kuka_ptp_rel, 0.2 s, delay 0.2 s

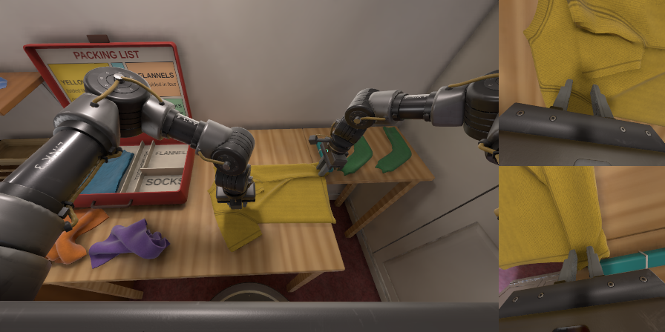R joints 94 31 -125 84 -51 12 -127, 575 -270 28, -1 14 -99, 100 4 0, 20. L joints 89 2 -114 108 -70 -16 17, 433 40 28, 14 0 -99, 4 -100 0, 35. Torso joints 686. Base. Head 0 52. Camera 126 0 625, 62 0 -79, 0 -100 0

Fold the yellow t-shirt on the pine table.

R: PTP_REL {A1 1.53, A2 1.43, A3 0.34, A4 2.84, A5 -0.99, A6 -0.37, A7 0.91}
L: PTP_REL {A1 1.01, A2 -0.23, A3 0.85, A4 2.11, A5 -1.03, A6 0.56, A7 2.31}
